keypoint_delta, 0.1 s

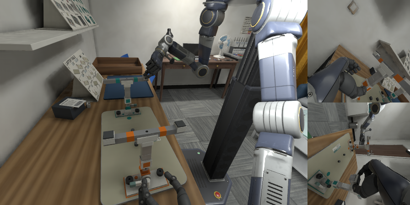R -27 257 715, -69 68 -23, 29 -3 -96, 14, tips 16 27 124, 15 65 126, 7 45 62, -10 43 55, -22 42 50. L 28 365 214, -42 7 91, 91 6 41, 51, tips 15 -14 124, 21 -80 126, 4 -80 126, -12 -80 122, -27 -82 109. Base. Camera 1298, 3 51 86, 100 -5 0

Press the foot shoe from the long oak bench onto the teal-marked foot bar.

R500500500499500505501500496t500497500i500503500m500500500r500500500l501500501 L500500500t500500500i500500500m500499500r500499500l500500500 B500500500
